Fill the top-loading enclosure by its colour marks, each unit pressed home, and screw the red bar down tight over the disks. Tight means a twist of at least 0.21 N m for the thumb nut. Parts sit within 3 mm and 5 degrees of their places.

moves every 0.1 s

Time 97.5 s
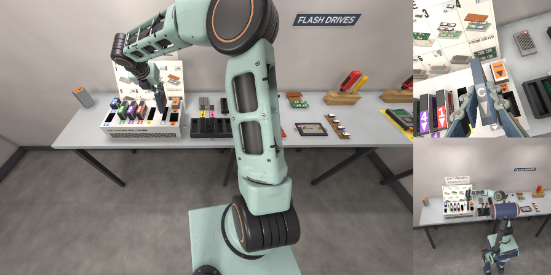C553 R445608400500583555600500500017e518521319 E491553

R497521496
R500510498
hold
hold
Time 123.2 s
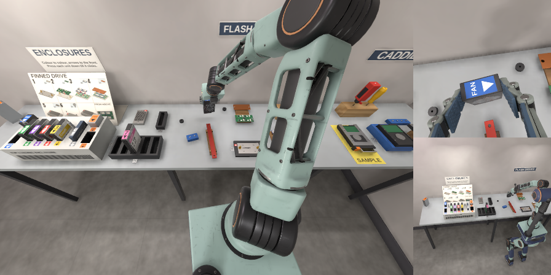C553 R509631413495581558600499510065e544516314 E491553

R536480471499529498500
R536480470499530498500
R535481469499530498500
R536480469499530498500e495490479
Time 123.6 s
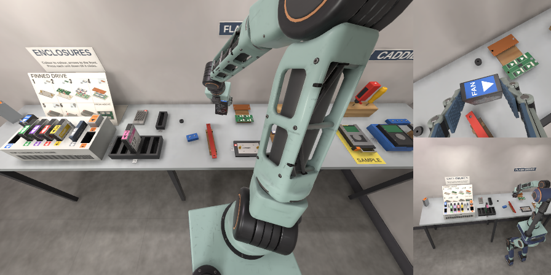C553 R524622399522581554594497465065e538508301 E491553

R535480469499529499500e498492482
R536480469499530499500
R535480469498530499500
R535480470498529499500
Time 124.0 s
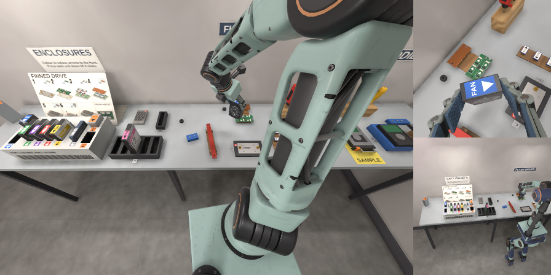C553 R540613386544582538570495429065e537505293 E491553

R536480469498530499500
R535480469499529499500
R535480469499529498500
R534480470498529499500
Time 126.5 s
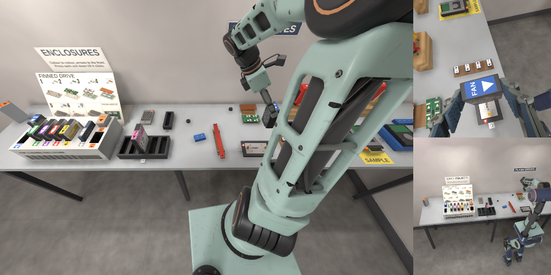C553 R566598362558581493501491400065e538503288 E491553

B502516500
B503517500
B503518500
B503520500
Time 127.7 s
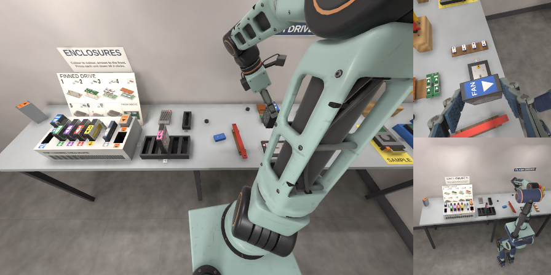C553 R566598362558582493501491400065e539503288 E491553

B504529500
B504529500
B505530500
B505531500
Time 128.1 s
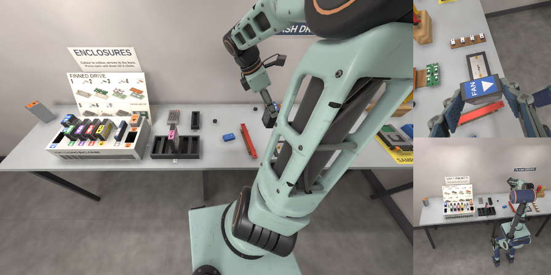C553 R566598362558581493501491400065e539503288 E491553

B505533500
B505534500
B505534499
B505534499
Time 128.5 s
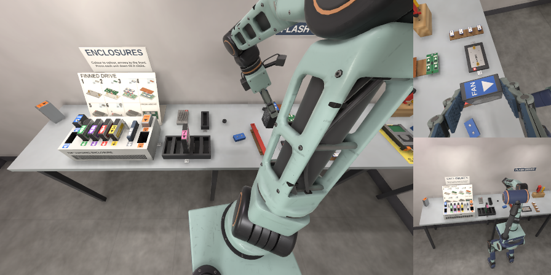C553 R566598362558581493501491400065e540503288 E491553

B505534500
B506536500
B506536500
B505536500
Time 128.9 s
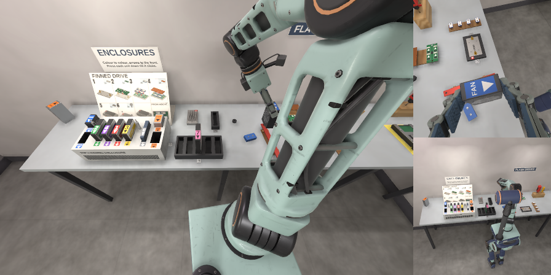C553 R566598362558581493501491400065e540503288 E491553

B505537500
B506538500
B506538500
B506538500
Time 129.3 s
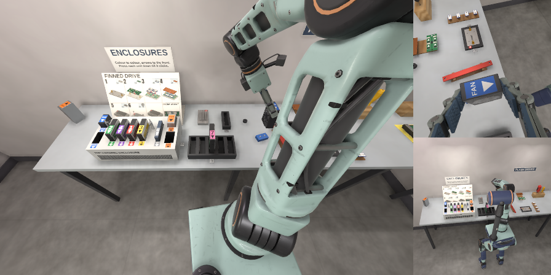C553 R566598362558581493501491400065e540503288 E491553

B506539500
B506539500
B506540500
B506540500
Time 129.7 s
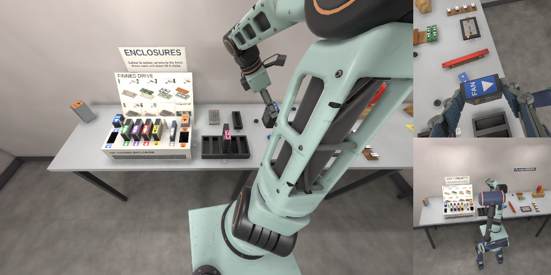C553 R566598362558581493501491400065e540503288 E491553

B506541500
B506541500
B506541500
B506540500
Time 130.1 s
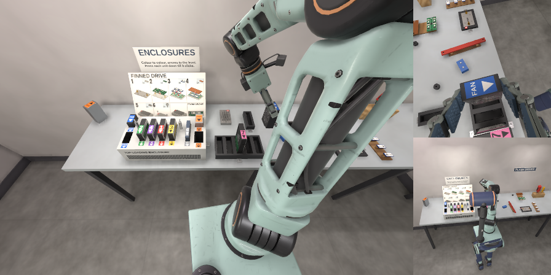C553 R566598362558581493501491400065e540503288 E491553

B507541500
B507541500
B506540500
B506540500
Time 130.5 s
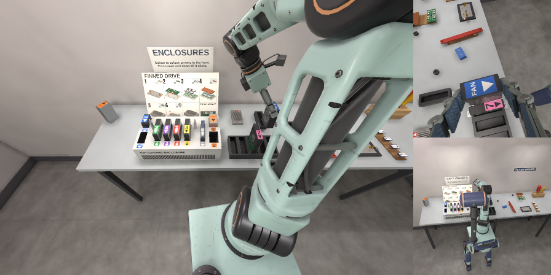C553 R566598362558581493501491400065e540503288 E491553

B506541500
B506541500
B506540500
B506540500
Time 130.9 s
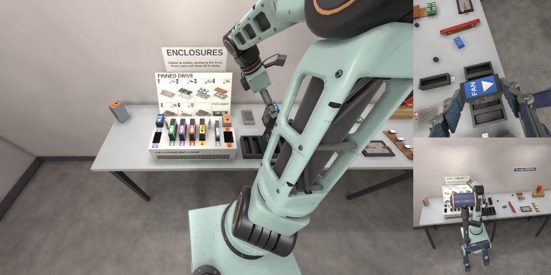C553 R566598362558581493501491400065e540503288 E491553

B506541499
B506539499
B506539500
B506539500
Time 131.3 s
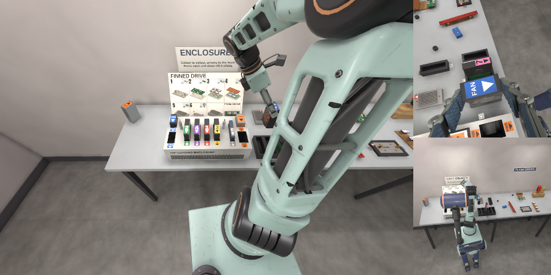C553 R566598362558581493501491400065e540503288 E491553

B506539500
B506538500
B506538500
B506538500
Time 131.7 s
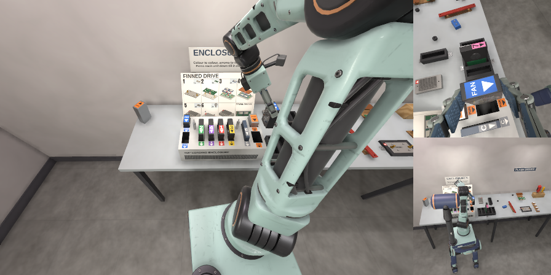C553 R566598362558581493501491400065e540503288 E491553

B506537500
B505536500
B505536500
B505535500
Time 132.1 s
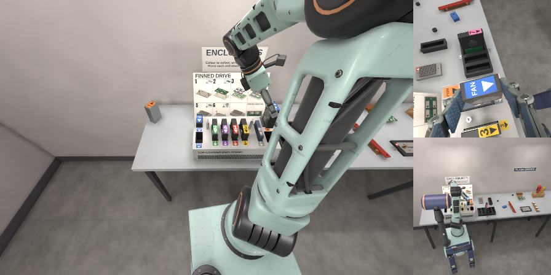C553 R566598362558581493501491400065e540503288 E491553

B506535500
B505534500
B505533500
B505532500
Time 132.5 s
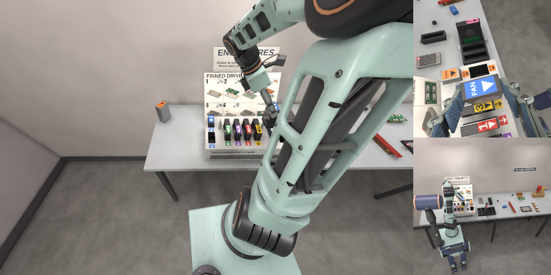C553 R566598362558581493501491400065e540503288 E491553

B505531500
B505531500
B504530500
B504530500
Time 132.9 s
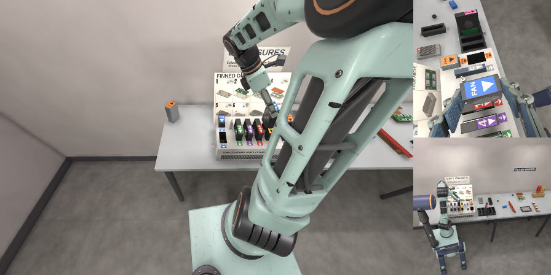C553 R566598362558581493501491400065e539503288 E491553

B504528500
B505527500
B504526500
B504525500
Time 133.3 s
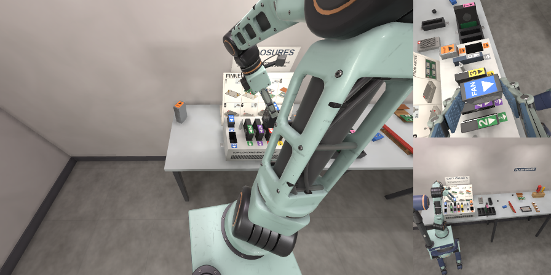C553 R566598362558581493501491400065e539503288 E491553

B504525500
B504523500
B503522500
B503522500
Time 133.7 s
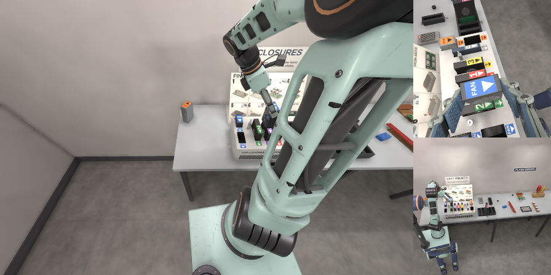C553 R566598362558581493501491400065e539503288 E491553

B503520500
B503519500
B503518500
B503517500
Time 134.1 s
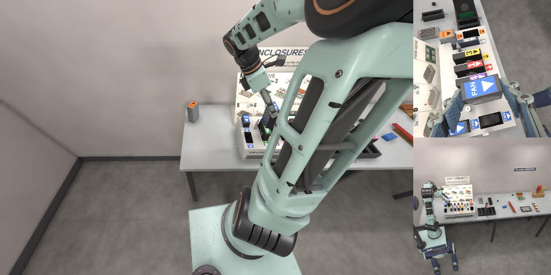C553 R566598362558581493501491400065e539503288 E491553

B502515500
B502514500
B502514500
B502513499
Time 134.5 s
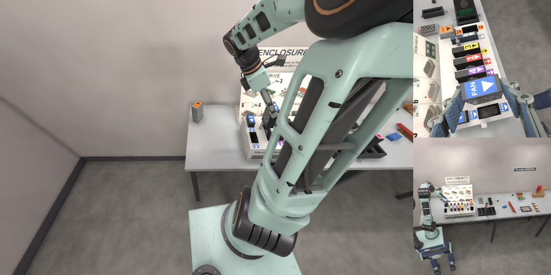C553 R566598362558581493501491400065e538503288 E491553

B502511499
B501509500
B501508501
B501508500
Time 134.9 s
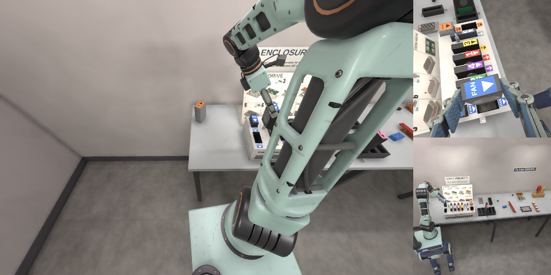C553 R566598362558581493501491400065e538503288 E491553

B501507500
B501505500
B501503500
B500502500
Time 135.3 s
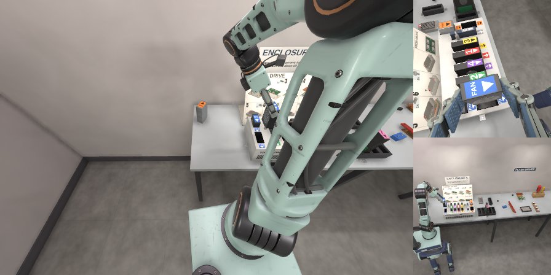C553 R566598362558581493501491400065e538503288 E491553

R500500500
hold
hold
R499507500
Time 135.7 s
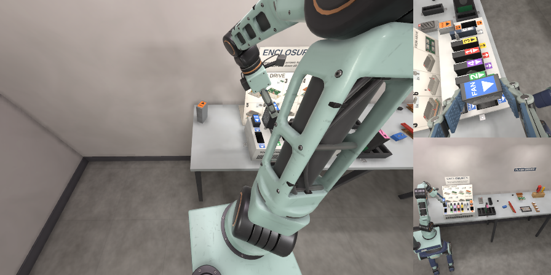C553 R566598362558581493501491400065e538503288 E491553

R498515500
R498522500
R499526500
R500528499
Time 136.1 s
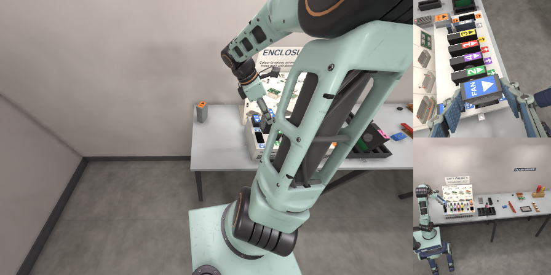C553 R565609362558581493501491400065e539505293 E491553

R500526500
R499520500
R499514500
R500507500
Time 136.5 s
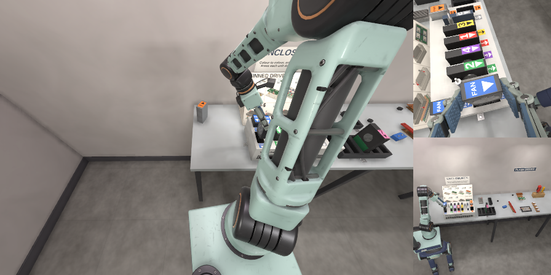C553 R565617362558581493501491400065e540507298 E491553

hold
hold
hold
R500504500
R499509499
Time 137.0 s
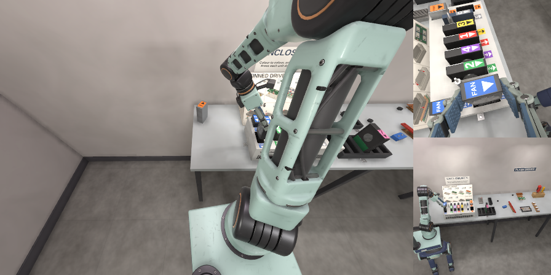C553 R565618362558581493501491400065e540507299 E491553

R499510500500499500500
R500509501
R500508502
R500507503
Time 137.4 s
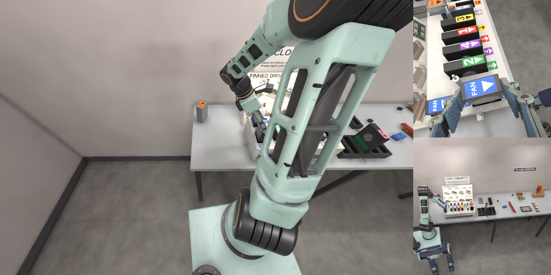C553 R565622362558581494501491400065e540508301 E491553

R499507503501500500500
R499508502502500500500
R500509499503500500500
R500511497505500501500
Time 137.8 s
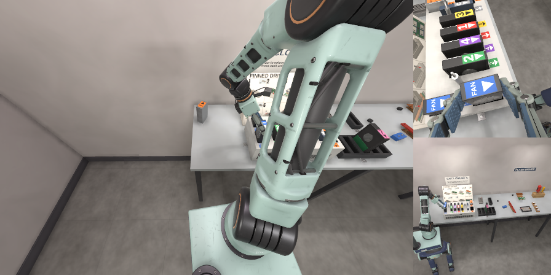C553 R565626362558581495501493400065e541509303 E491553

R499515496506500501500
R499518496506500500500
R499520498
R499520500
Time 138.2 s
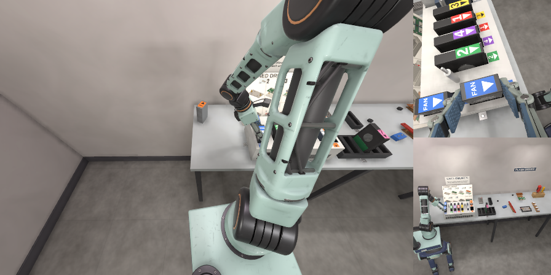C553 R565633361558582501501501400065e540510305 E491553

R500517500
R500513500
R500510500
R499511500
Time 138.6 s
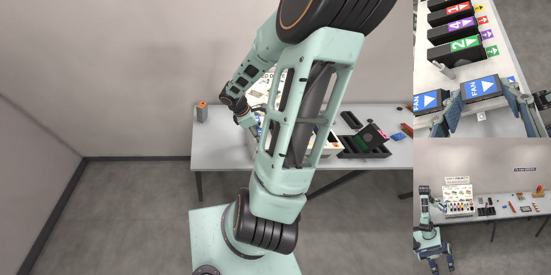C553 R565638361558581501501501400065e540512310 E491553

R500515500
R500518500
hold
R500516500
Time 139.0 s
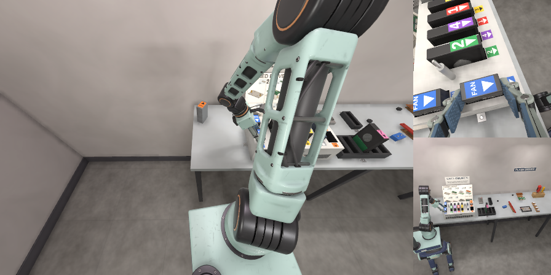C552 R565639362560580501501501400065e540513311 E491553

R500508500
R500501500
R500499500
hold
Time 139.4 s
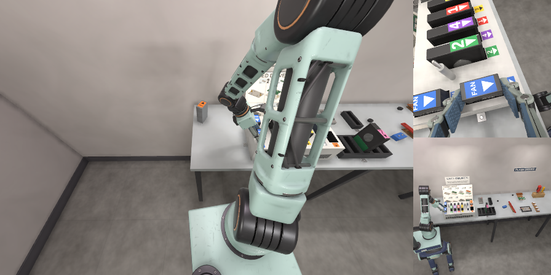C553 R565639360559581501501501400065e540512309 E491553

hold
R499499500500500502510
hold
hold
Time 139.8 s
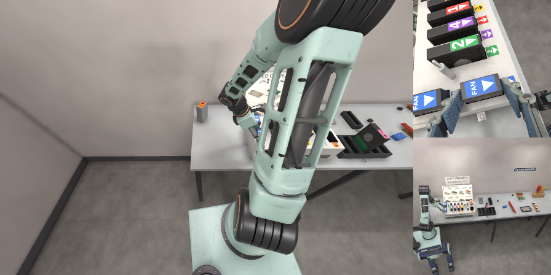C553 R565638361558581501501501400074e540512309 E491553

hold
R500494500
R500483500
R497473503500498501500
